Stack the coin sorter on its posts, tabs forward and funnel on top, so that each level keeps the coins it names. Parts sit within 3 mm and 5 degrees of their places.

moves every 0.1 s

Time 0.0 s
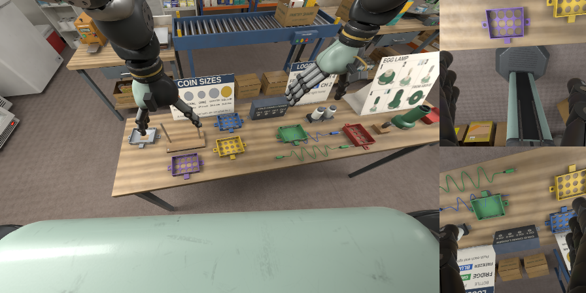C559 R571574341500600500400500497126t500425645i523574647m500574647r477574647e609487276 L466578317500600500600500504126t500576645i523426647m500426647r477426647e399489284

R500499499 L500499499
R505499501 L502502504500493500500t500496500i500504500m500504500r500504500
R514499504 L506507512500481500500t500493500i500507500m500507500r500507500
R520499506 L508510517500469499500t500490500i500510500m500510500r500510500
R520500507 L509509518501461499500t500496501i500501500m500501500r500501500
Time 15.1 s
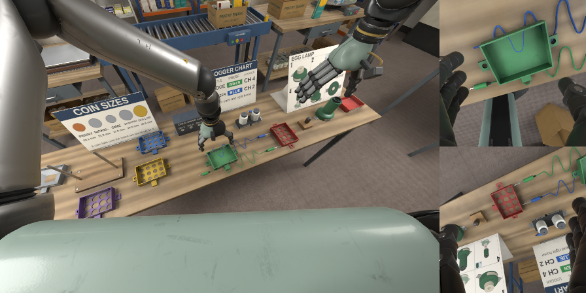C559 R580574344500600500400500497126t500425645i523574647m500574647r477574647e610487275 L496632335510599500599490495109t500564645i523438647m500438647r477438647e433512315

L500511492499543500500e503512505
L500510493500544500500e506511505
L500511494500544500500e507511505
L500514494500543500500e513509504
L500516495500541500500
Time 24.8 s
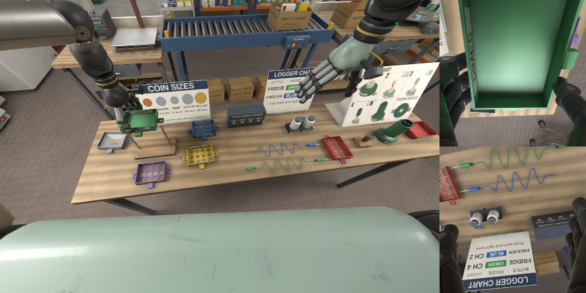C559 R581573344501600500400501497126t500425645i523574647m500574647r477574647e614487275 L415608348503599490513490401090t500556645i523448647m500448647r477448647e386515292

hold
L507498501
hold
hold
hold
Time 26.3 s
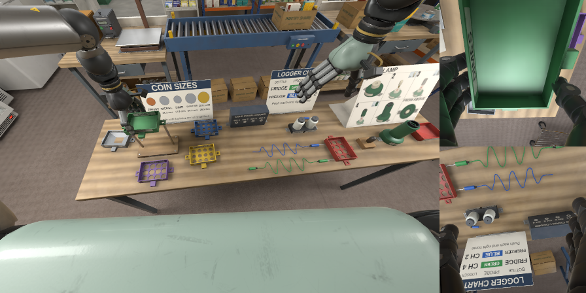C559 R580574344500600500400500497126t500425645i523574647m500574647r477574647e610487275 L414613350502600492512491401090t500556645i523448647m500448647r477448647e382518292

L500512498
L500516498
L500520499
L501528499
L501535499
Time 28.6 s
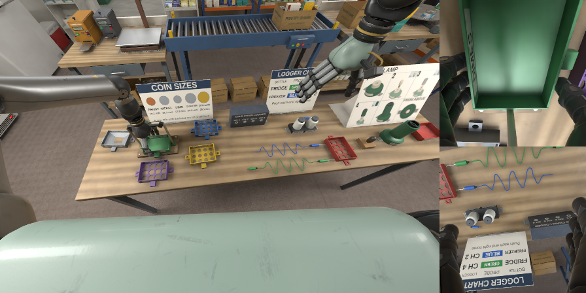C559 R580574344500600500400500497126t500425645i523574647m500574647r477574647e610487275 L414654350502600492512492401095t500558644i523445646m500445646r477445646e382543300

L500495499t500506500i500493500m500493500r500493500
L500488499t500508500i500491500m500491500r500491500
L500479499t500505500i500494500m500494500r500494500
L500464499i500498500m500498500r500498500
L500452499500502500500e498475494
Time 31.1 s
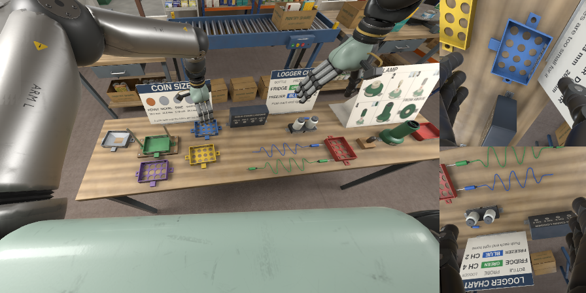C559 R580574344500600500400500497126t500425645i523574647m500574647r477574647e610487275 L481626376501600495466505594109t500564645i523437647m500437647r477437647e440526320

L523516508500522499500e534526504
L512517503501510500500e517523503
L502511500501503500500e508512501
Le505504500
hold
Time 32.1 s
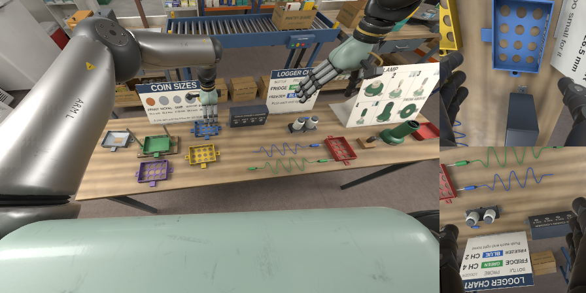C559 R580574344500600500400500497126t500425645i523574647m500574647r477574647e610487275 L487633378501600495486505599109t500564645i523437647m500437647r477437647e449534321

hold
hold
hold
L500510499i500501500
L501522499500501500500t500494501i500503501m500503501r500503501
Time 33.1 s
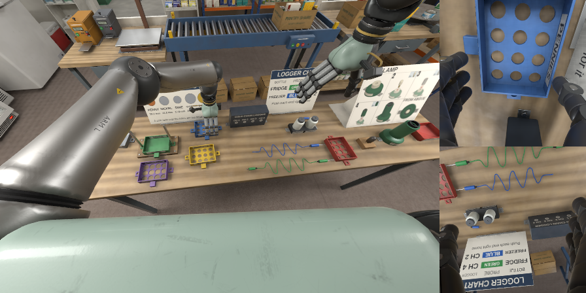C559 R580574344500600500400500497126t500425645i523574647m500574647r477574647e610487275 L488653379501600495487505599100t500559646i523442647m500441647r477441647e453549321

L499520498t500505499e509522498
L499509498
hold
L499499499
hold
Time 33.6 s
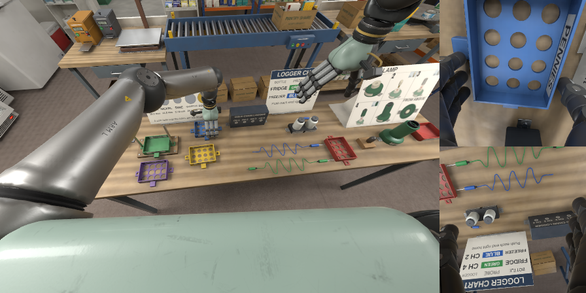C559 R580574344500600500400500497126t500425645i523574647m500574647r477574647e610487275 L488658379501600495487505599105t500562645i523440647m500440647r477440647e454555321

hold
Lt500497500i500501500m500501500r500501500
Lt500494500i500504500m500504500r500504500
hold
Li500504500m500504500r500504500
Li500504500m500504500r500504500
Lt500498500i500504500m500504500r500504500
Li500504500m500504500r500504500
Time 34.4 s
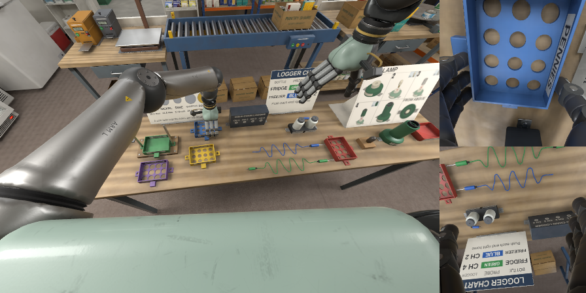C559 R580574344500600500400500497126t500425645i523574647m500574647r477574647e610487275 L488658379501600495487505599094t500557645i523446647m500445647r477445647e454555321

Lt500502500i500504500m500504500r500499500
Lt500494501i500502500m500502500r500502500
Lt500479500i500509500m500508500r500510500
Lt500465497i500515500m500515500r500517500
Lt500463496i500518500m500518500r500519500
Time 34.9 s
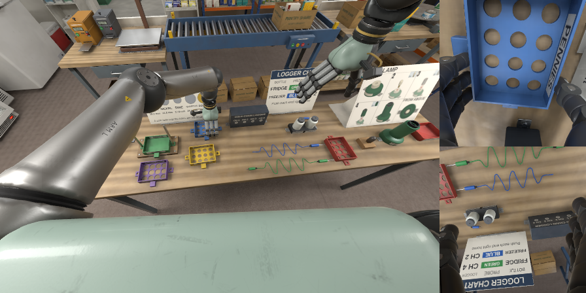C559 R580574344500600500400500497126t500425645i523574647m500574647r477574647e610487275 L488658379501600495487505599091t500555645i523447647m500447647r477447647e454555321

L499497498t500462495i500521499m500521499r500521499
L499488498
L498476498
L498462498
L498451498
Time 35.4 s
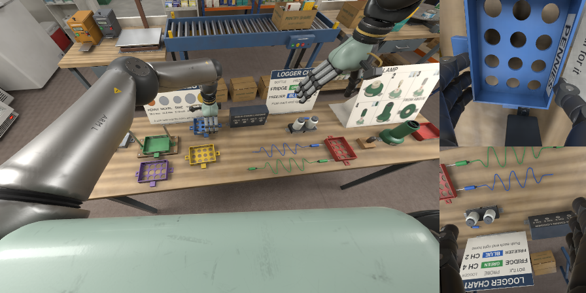C559 R580574344500600500400500497126t500425645i523574647m500574647r477574647e610487275 L488648379501600496487504599090t500555645i523448646m500448646r477447646e451548321

L496443497
L492440495
L479447489
L465454483e461460492
L454467478e452465488
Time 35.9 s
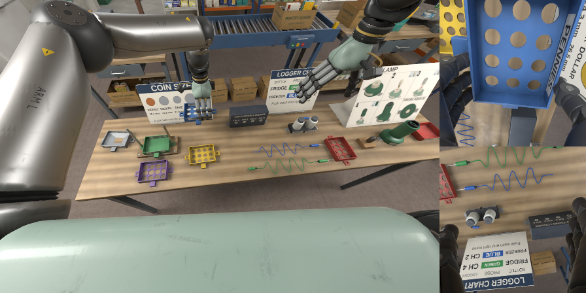C559 R580574344500600500400500497126t500425645i523574647m500574647r477574647e609487275 L479619375501600496487504599090t500555645i523448646m500448646r477447646e436526319

L448476475e447476486
L444483473499499500500e445484484
L444489473e447490481
L444494473e449494478
L445496473499500500500e453497476
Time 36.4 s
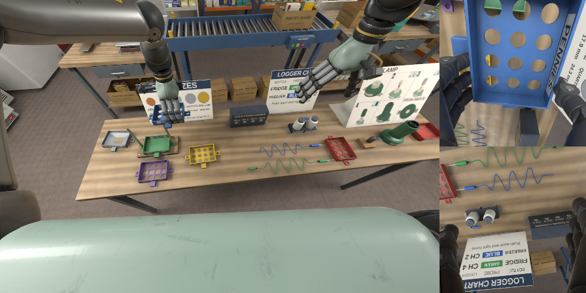C559 R580574344500600500400500497126t500425645i523574647m500574647r477574647e610488275 L450611361501600496486504599090t500555645i523448646m500448646r477447646e405517308

L448497475e458499475
L454499477e466500477
L465499483
L476499488
L489500493
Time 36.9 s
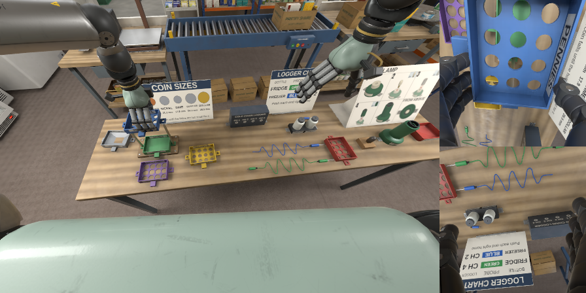C559 R580574344500600500400500497126t500425645i523574647m500574647r477574647e610487275 L428610351501600496486505599090t500555645i523448646m500448646r477447646e387517296

L497499497
hold
hold
L500499499
hold
L501502499
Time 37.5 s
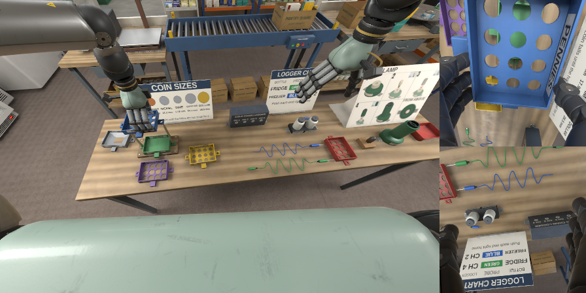C559 R580574344500600500400500497126t500425645i523574647m500574647r477574647e610487275 L427610350501600495486505599090t500555645i523448646m500448646r477447646e386517296

L502506500500499501500
L503510500
L502511499501500501500
L500514499
L499518498
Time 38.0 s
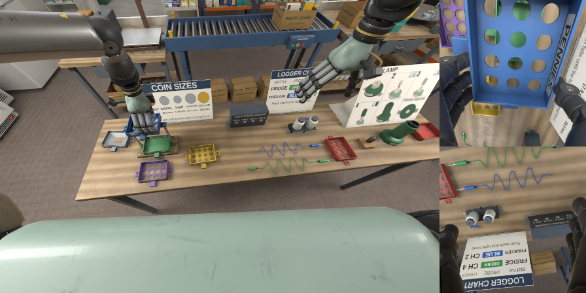C559 R580574344500600500400500497126t500425645i523574647m500574647r477574647e610487275 L428616351499600496486504599090t500555645i523448646m500448646r477447646e387519298

L499526498
L500535499
L500540499e505520511
L500541499e504522510
L500537498e501527508
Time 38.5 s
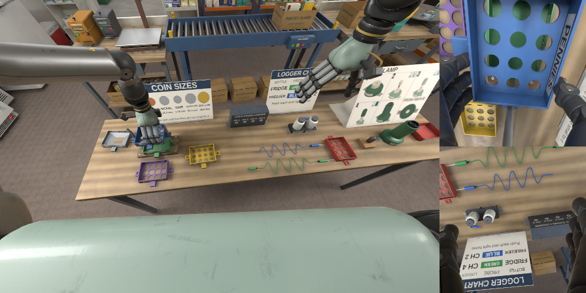C559 R580574344500600500400500497126t500425645i523574647m500574647r477574647e610487275 L428636351499600495486504599090t500555645i523448646m500448646r477447646e388529302

L500531498e502525507
L500523498e502518505
L500513499
L500505499
hold
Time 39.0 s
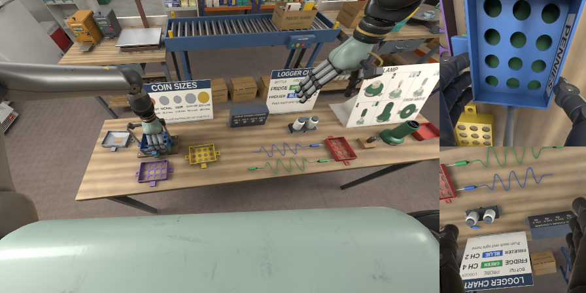C559 R580574344500600500400500497126t500425645i523574647m500574647r477574647e610487275 L428647351500600496486504599090t500555645i523448646m500448646r477447646e388537304

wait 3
Lt500472498i500515500m500515500r500515500
L500499499t500490500i500505500m500505500r500505500
Lt500501500i500499500m500499500r500499500
hold
Li500499500m500499500r500499500
L500498499t500500501i500499500m500499500
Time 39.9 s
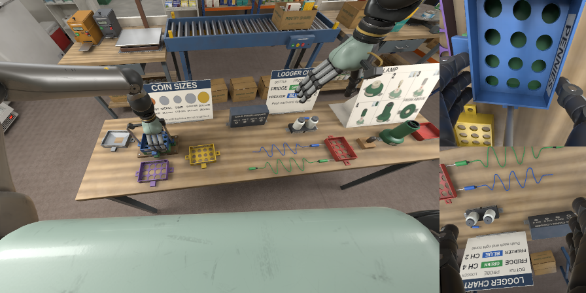C559 R580574344500600500400500497126t500425645i523574647m500574647r477574647e610487275 L428647351500600496485504599094t500558645i523446646m500446646r477445646e388537304

Lt500502500i500497500m500497500r500497500
L500496499t500506500i500494500m500494500r500493500
L500489499t500508499i500491500m500491500r500491500
L500480499t500506500i500494500m500494500r500494500
L501466499t500503500r500498500
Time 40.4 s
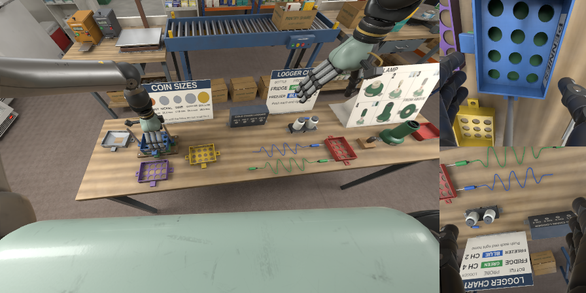C559 R580574344500600500400500497126t500425645i523574647m500574647r477574647e610487275 L428640350499600496485504599109t500565645i523438647m500438647r477437646e387535303

L503455498
L511449497t500499500
L522451495499499500500e510474500
L539463492e521475508
L551481489e530479514
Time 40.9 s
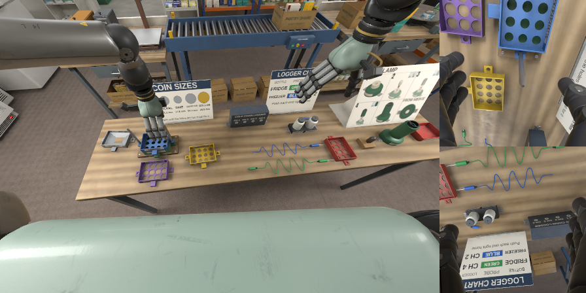C559 R580574344500600500400500497126t500425645i523574647m500574647r477574647e610488275 L441617348500600496485504599109t500564645i523438647m500437647r477437646e390522302

L556496488e534489518
L557507487e534501521
L556515487500499499500e535509522
L553520487e536512521
L549526488500500499500
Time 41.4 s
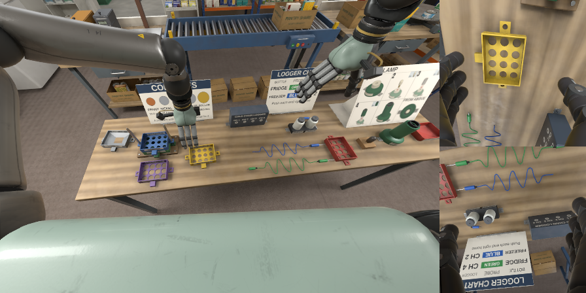C559 R580574344500600500400500497126t500425645i523574647m500574647r477574647e610487275 L471624342500600495484505599109t500564645i523438647m500437647r477437646e409522312

L546531489
L535537491500500499500
L522539494
L510533496
L502523498
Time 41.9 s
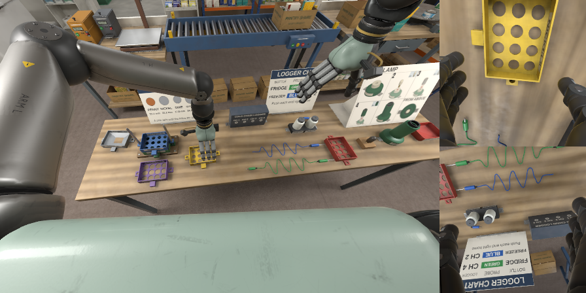C559 R580574344500600500400500497126t500425645i523574647m500574647r477574647e610487275 L485643338500600495484505599109t500564645i523438647m500437647r477437646e424535320

L499512499
hold
hold
hold
hold
hold
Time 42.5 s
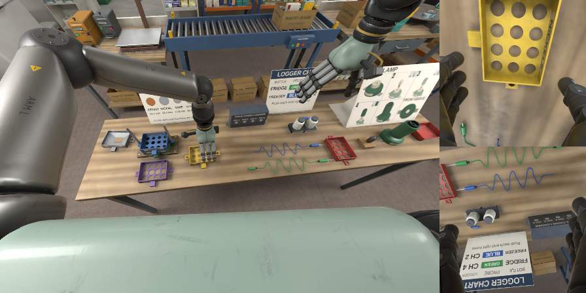C559 R580574344500600500400500497126t500425645i523574647m500574647r477574647e610487275 L485645339500600495484505599109t500564645i523438647m500437647r477437646e424537320

hold
hold
L498507498
L498515497
L498521497
L498522499
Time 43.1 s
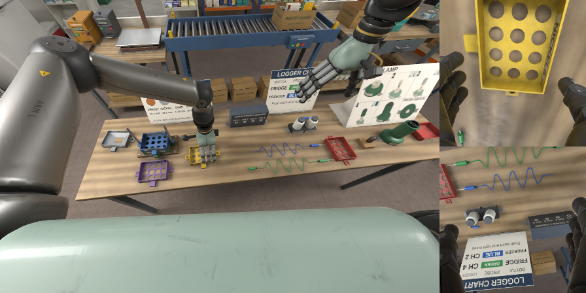C559 R580574344500600500400500497126t500425645i523574647m500574647r477574647e610487275 L485651338500600495484505599109t500564645i523438647m500437647r477437646e425541321

L499518498
L499513498
L499507499
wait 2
Lt500498500i500502500m500502500r500502500
Lt500495500i500505500m500505500r500506500
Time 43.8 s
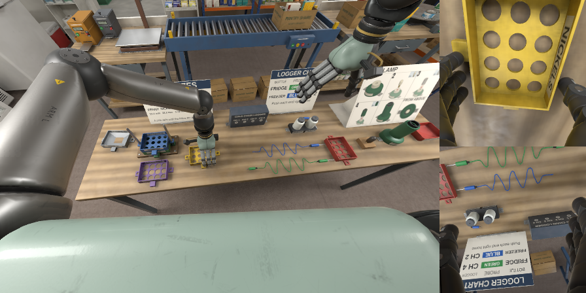C559 R580574344500600500400500497126t500425645i523574647m500574647r477574647e610487275 L485657338500600495484505599108t500564645i523438647m500438647r477438646e426546321

Li500505500m500505500
Li500505500m500505500r500506500
Lt500498500i500505500m500505500r500506500
Lt500498500i500505500m500505500r500506500
Lt500497500i500505500m500505500r500506500
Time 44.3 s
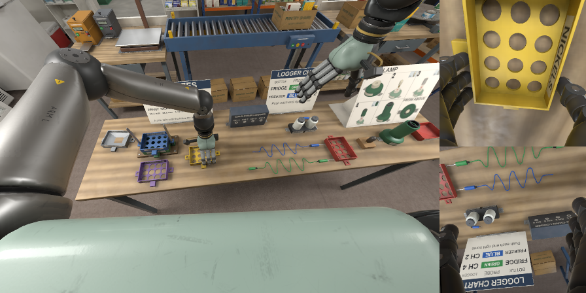C559 R580574344500600500400500497126t500425645i523574647m500574647r477574647e610487275 L485657338500600495484505599096t500559645i523446646m500446646r477446646e425546321

Lt500496500i500505500m500505500r500506500
Lt500501500i500501500m500506500r500501500
Lt500494501i500503501m500503501r500504501
Lt500479501i500510501m500509501r500510501
Lt500465498i500517500m500515500r500517500
L499497499t500461496i500519499m500519499r500519499
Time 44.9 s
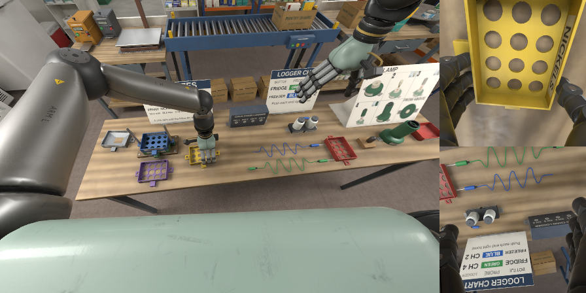C559 R580574344500600500400500497126t500425645i523574647m500574647r477574647e610487275 L485657338500600495484505599091t500557645i523449647m500449647r477449647e425546321

L499488499t500461496i500521499m500520499r500521499
L499475499m500521499r500522499
L498459500
L496447500i500521499
L490440501
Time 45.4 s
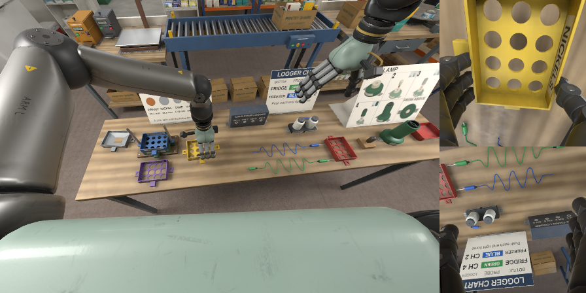C559 R580574344500600500400500497126t500425645i523574647m500574647r477574647e610487275 L484641338501600495484505599090t500557645i523449647m500449647r477449647e421535319

L483439503500501500500
L472444506e476461483
L461451507499501500500e474459478
L451464509e469469476
L443477511
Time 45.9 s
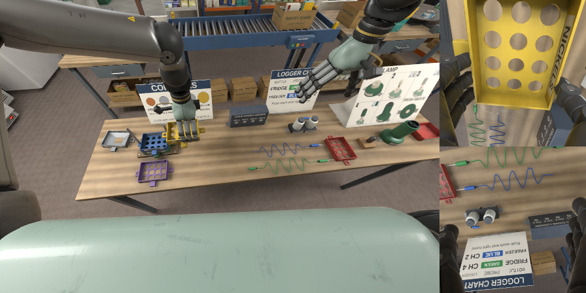C559 R580574344500600500400500497126t500425645i523574647m500574647r477574647e610487275 L467613342501600495485505599090t500557645i523449647m500449647r477449647e406515309

L438489512500501500500
L437496513
L440499512500501501500
L447499510e481500486
L459500507
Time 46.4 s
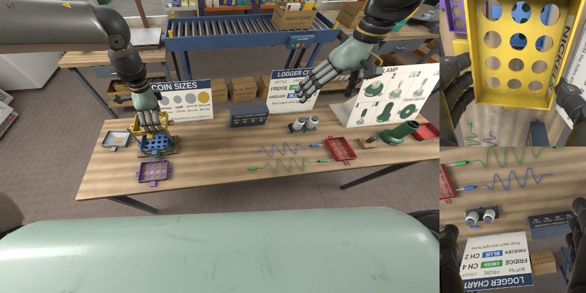C559 R580574344500600500400500497126t500425645i523574647m500574647r477574647e610487275 L435610349501600495487505599090t500557645i523449647m500449647r477449647e389515298

L473499504
L486499502500500501500
hold
hold
hold
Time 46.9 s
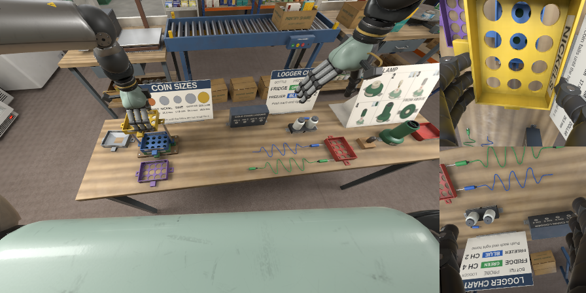C559 R580574344500600500400500497126t500425645i523574647m500574647r477574647e610487275 L427610351501600495487505599090t500557645i523449647m500449647r477449647e387515296

hold
hold
hold
L501499498
hold
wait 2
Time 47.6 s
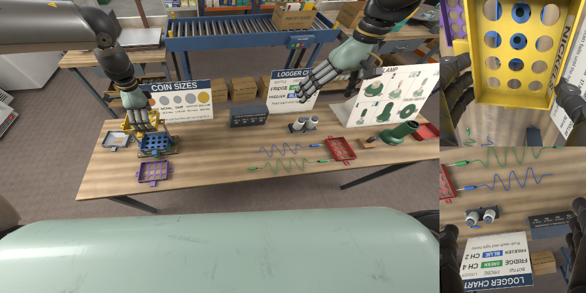C559 R580574344500600500400500497126t500425645i523574647m500574647r477574647e610487275 L427610350500600495487505599090t500557645i523449647m500449647r477449647e387515296

L500504499500501500500
L501508498500502500500
L501511498
L500512498
L500517499
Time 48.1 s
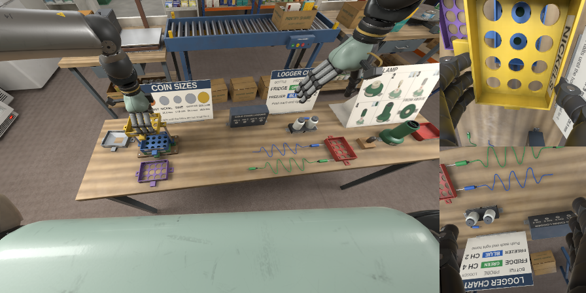C559 R580574344500600500400500497126t500425645i523574647m500574647r477574647e610487275 L428615350500600495489505599090t500557645i523449647m500449647r477449647e387518297

L500525499
L500535499
L500541499
L500538498e502527510
L500531498e502523508
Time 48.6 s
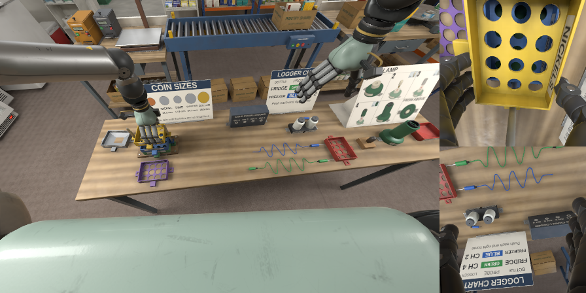C559 R580574344500600500400500497126t500425645i523574647m500574647r477574647e610487275 L428634350500600495489505599090t500557645i523449647m500449647r477450647e387529301

L500520498e503515506
L500510498
hold
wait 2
Lt500470499i500516500m500515500r500516500
Lt500490501i500505500m500505500r500505500
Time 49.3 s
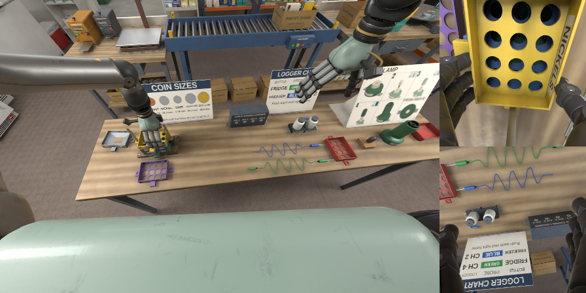C559 R580574344500600500400500497126t500425645i523574647m500574647r477574647e610487275 L428640350500600495489505599090t500557645i523449647m500449647r477449647e387533302

Lt500501500i500499500m500499500r500499500
hold
Li500499500m500499500r500499500
L500498499t500499500i500499500m500499500r500499500
Lt500502500i500497500m500497500r500497500
L500496499t500505500i500494500m500494500r500494500
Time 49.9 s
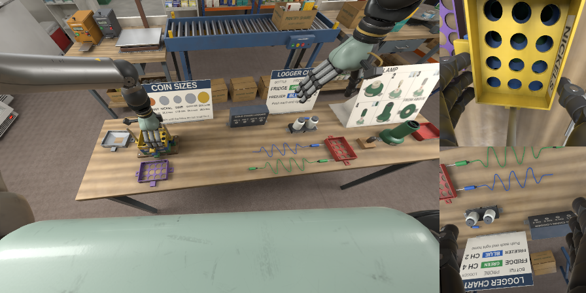C559 R580574344500600500400500497126t500425645i523574647m500574647r477574647e610487275 L428640350500600495489505599095t500560645i523447647m500447647r477447647e387532302

L500488499t500508500i500491500m500491500r500491500
L501477499500499500500t500505500
L507464500500491501500t500501500
L516454502500482500500r500498500
L531454504500472500500
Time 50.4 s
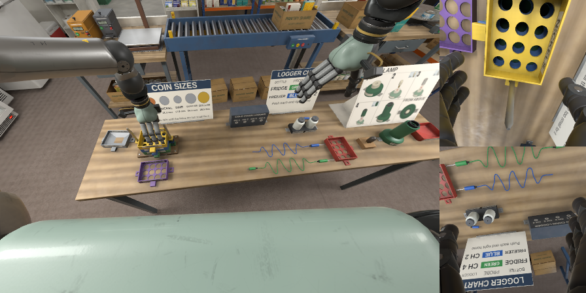C559 R580574344500600500400500497126t500425645i523574647m500574647r477574647e610487275 L431625351501600495475505597109t500565645i523438647m500438647r477438647e387526301

L545459506500463500500e527477512
L554470507500460500500e537476516
L559478509501458500500e542481518
L559486508500459500500e541493519
L561489508500459499500e545494518
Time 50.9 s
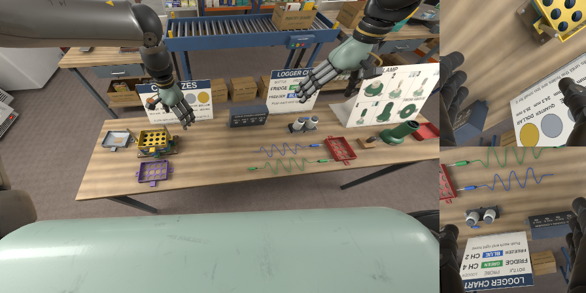C559 R580574344500600500400500497126t500425645i523574647m500574647r477574647e610487275 L460610355503600497416504554109t500565645i523438647m500438647r477438647e405516309

L562493508501459499500e548499518
L563495508501459500500e550504517
L562497507501459500500e554503513
L562497508501459499500e556503509
L556497508501463499500e555502504
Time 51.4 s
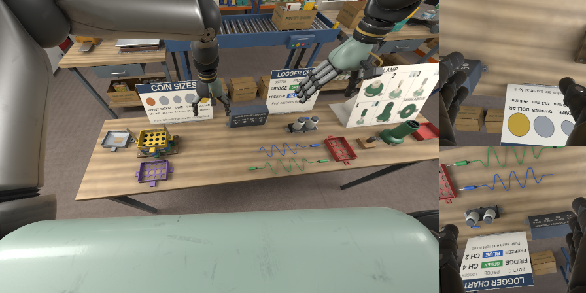C559 R580574344500600500400500497126t500425645i523574647m500574647r477574647e610487275 L495607360504600501402504479109t500565645i523438647m500438647r477438647e434516316

L551497506501468499500e553505502
L538497504501480499500e541506500
L525498502501490499500e530507500
L512498501501496500500
hold
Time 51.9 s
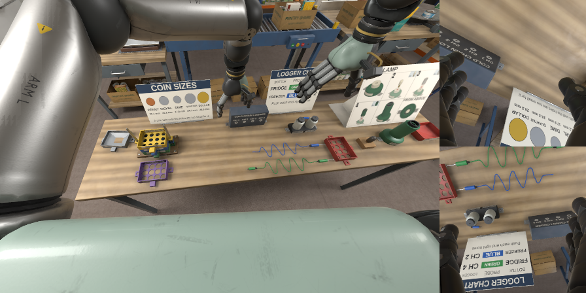C559 R580574344500600500400500497126t500425645i523574647m500574647r477574647e609487275 L514607363504600502415504447109t500565645i523438647m500438647r477438647e453518316

hold
hold
L499499499
hold
B501498498
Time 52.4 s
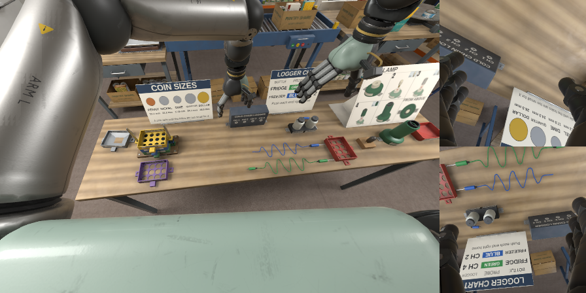C559 R580574344500600500400500497126t500425645i523574647m500574647r477574647e610487275 L514607363504600502415504448109t500565645i523438647m500438647r477438647e453518316

B503491493
B505482486
B508472478
B511463471
B513455465
